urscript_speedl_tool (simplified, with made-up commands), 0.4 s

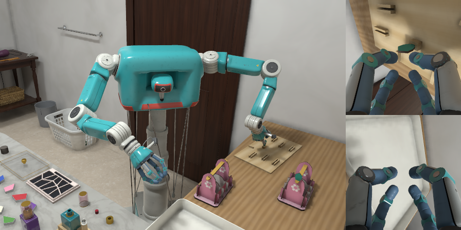R -19 621 824, 73 57 -39, -19 -38 -91, 27, tips 0 -20 123, 20 0 123, 0 20 123, -20 0 123. L 536 766 1399, 49 69 53, 19 51 -84, 26, tips 0 20 123, 19 0 123, 0 -19 123, -20 0 123. Base. Camera 853, 2 42 91, 100 -4 0

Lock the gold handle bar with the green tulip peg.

right: speedl(in_tool([-0.013, -0.006, 0.008, 0.00, 0.00, 0.00]), a=5)
right: rq_move(201)
right: set_thumb([0.000, 0.000, 0.000])
right: set_index([0.000, 0.000, 0.000])
right: set_middle([0.000, 0.000, 0.000])
right: set_ring([0.000, 0.000, 0.000])
left: speedl(in_tool([0.002, 0.001, 0.017, 0.00, 0.06, 0.05]), a=5)
left: rq_move(202)
left: set_thumb([0.000, 0.000, 0.000])
left: set_index([0.000, 0.000, 0.000])
left: set_middle([0.000, 0.000, 0.000])
left: set_ring([0.000, 0.000, 0.000])
set_base([0.000, 0.000, 0.000])
